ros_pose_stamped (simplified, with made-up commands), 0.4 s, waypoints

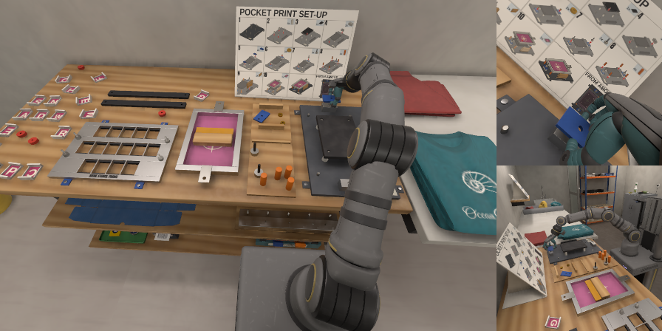R 668 -103 52, 1 12 -99, 100 -2 0, 19, tips 14 18 90, 14 60 91, 5 38 53. Base. Head 3 54. Camera 13 162 543, 58 3 -81, 5 -100 0
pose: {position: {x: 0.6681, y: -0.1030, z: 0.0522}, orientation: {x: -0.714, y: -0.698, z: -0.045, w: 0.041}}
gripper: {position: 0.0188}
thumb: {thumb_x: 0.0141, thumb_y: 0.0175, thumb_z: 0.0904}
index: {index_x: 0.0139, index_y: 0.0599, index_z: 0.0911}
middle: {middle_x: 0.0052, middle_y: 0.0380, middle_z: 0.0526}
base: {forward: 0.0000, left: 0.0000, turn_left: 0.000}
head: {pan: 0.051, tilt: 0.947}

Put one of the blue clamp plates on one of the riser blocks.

pose: {position: {x: 0.6682, y: -0.1033, z: 0.0403}, orientation: {x: -0.704, y: -0.707, z: -0.046, w: 0.044}}
gripper: {position: 0.0036}
thumb: {thumb_x: 0.0152, thumb_y: 0.0308, thumb_z: 0.0861}
index: {index_x: 0.0160, index_y: 0.0458, index_z: 0.0856}
middle: {middle_x: 0.0052, middle_y: 0.0380, middle_z: 0.0525}
base: {forward: 0.0001, left: 0.0000, turn_left: 0.000}
